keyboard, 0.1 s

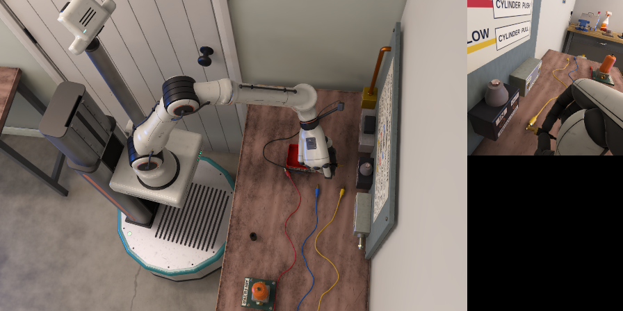R 164 1656 644, 40 91 -7, -15 -1 -99, 0, tips 25 51 154, 26 78 156, 9 64 88, -14 61 79, -31 59 72. Base. Camera 1739, -11 92 39, 99 11 0

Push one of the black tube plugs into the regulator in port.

> d1 w1
